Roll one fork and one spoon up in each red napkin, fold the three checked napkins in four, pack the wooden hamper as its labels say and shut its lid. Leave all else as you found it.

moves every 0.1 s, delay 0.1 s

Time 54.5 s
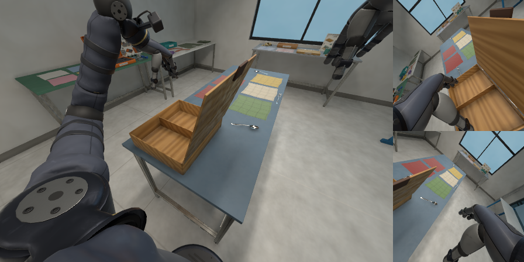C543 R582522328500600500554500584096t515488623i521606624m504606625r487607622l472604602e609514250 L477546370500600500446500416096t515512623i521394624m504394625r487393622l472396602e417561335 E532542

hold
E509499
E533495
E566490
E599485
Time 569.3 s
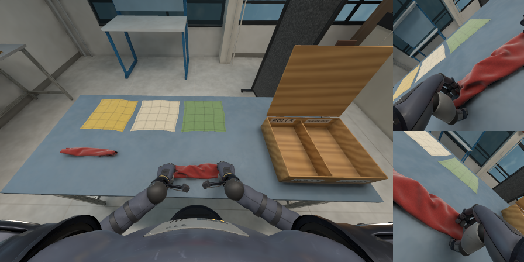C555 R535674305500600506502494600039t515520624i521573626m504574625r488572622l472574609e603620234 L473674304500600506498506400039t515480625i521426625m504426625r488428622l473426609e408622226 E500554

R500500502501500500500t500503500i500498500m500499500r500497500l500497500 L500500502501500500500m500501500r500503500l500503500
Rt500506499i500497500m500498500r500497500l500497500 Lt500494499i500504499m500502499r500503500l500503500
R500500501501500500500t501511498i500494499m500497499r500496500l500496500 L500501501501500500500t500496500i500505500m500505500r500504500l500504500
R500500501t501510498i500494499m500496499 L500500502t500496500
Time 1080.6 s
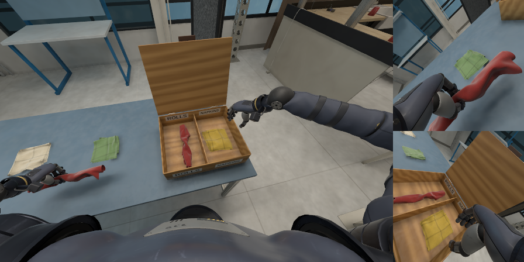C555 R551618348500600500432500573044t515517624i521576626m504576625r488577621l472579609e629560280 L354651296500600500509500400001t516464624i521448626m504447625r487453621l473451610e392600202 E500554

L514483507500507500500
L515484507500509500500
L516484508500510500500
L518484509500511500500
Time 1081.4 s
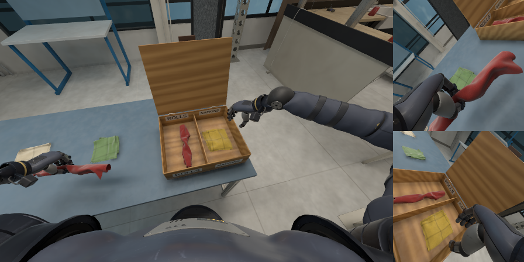C555 R551618348500600500432500573044t515517624i521576626m504576625r488577621l472579609e629560281 L369637302500600500481500402001t516464624i521448626m504447625r487453621l473451610e387595205 E500554

L525486512500512500500
L526487513500513500500
L527487514500513500500
L528489514500513499500
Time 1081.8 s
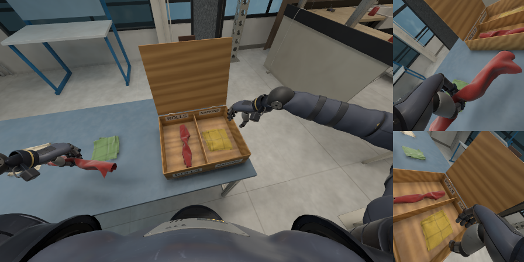C555 R551618348500600500432500573044t515517624i521576626m504576625r488577621l472579609e629560280 L379631308499600500463500407001t516464624i521448626m504447625r487453621l473451610e383593210 E500554

L528490515500513499500
L529492515500513500500
L529493515500513500500
L530495515500514500500
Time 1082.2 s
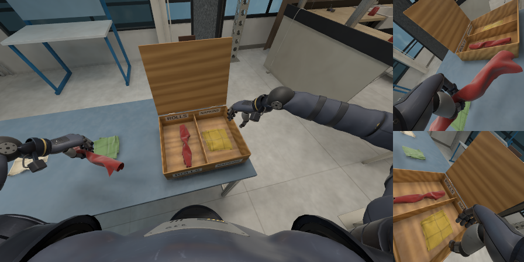C555 R551618348500600500432500573044t515517624i521576626m504576625r488577621l472579609e629560280 L392627314500600500446500416001t516464624i521448626m504447625r487453621l473451610e378589217 E500554

L530497515500514500500
L530499516501513499500
L531499517501513499500
L532499517500514499500
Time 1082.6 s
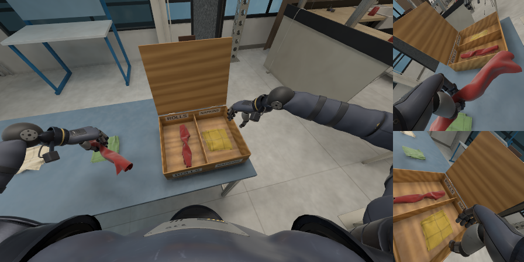C555 R551618348500600500432500573044t515517624i521576626m504576625r488577621l472579609e629560280 L404625320500600500430500429001t516463624i521448626m504447625r487453621l473451610e373585228 E500554

L532499518500513500500
L532500519501513500500
L533500519501513499500
L533500518500513499500
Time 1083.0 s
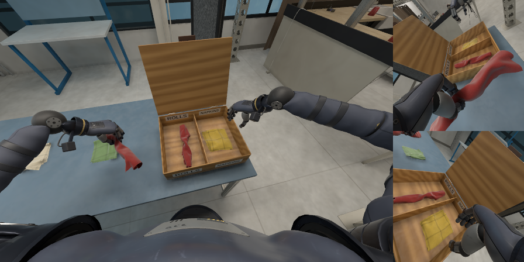C555 R551618348500600500432500573044t515517624i521576626m504576625r488577621l472579609e629560280 L417625327499600500419499442001t516463624i521448626m504447625r487453621l473451610e372582243 E500554

L533499518500513500500
L533499518500513500500
L533499518501513500500
L531499517501512500500
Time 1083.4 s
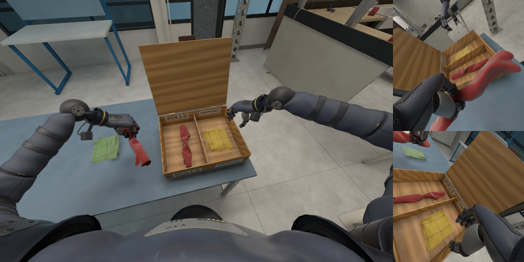C555 R551618348500600500432500573044t515517624i521576626m504576625r488577621l472579609e629560280 L433626336500600499408499461001t516463624i521448626m504447625r487453621l473451610e379592258 E500554

L530499516500512499500
L529499514500512499500
L528499513500511500500
L526500512500510500500
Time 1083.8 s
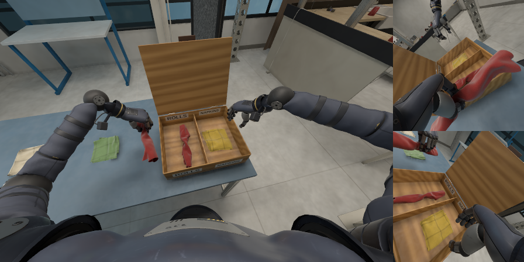C555 R551618348500600500432500573044t515517624i521576626m504576625r488577621l472579609e629560280 L446625343500600500402500479001t516463624i521448626m504447625r487453621l473451610e389597272 E500554

L525500511501509500500
L524503510501507500500
L523507509500505500500
L521511509500504500500
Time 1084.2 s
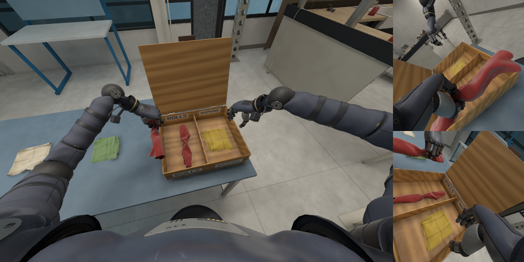C555 R551618348500600500432500573044t515517624i521576626m504576625r488577621l472579609e629560280 L457626347500600500400500492001t516463624i521448626m504447625r487453621l473451610e397598282 E500554

L520513508501503500500
L519514507501503500500
L517516506500503500500
L516516506500503500500
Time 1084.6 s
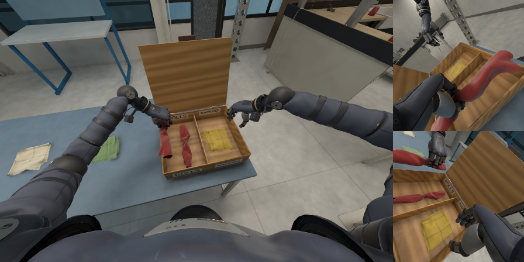C555 R551618348500600500432500573044t515517624i521576626m504576625r488577621l472579609e629560280 L465632351500600500400500498001t516463624i521448626m504447625r487453621l473451610e404601287 E500554

L515515506500502500500
L514513505501502500500
L512512504501502500500
L507507502
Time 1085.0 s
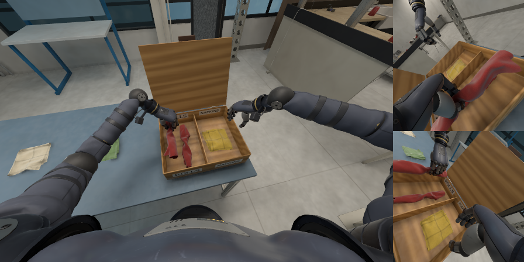C555 R551618348500600500432500573044t515517624i521576626m504576625r488577621l472579609e629560280 L472638353500600500400500501001t516463624i521448626m504447625r487453621l473451610e410602290 E500554

L502502501500501500500
hold
hold
hold
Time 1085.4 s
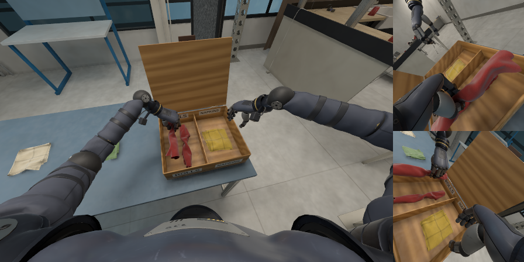C555 R551618348500600500432500573044t515517624i521576626m504576625r488577621l472579609e629560280 L474640354500600500400500503001t516463624i521448626m504447625r487453621l473451610e412603291 E500554

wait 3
L500503499
L500508499500500501500
L500511498499500502500
L500512499
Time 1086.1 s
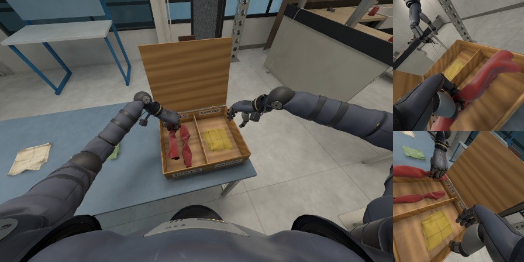C555 R551618348500600500432500573044t515517624i521576626m504576625r488577621l472579609e629560280 L474643354499600500400499503001t516463624i521448626m504447625r487453621l473451610e413603290 E500554

L500513499500500502500
L501514499500500502500
L500516499500500502500
L500517498499500503500
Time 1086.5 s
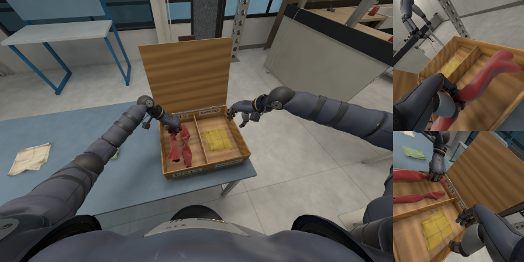C555 R551618348500600500432500573044t515517624i521576626m504576625r488577621l472579609e629560280 L474648353496600499400497503001t516463624i521448626m504447625r487453621l473451610e414605290 E500554

L500517498499500503500
L500517499500500502500
L499518500500500502500
L499518500500500502500
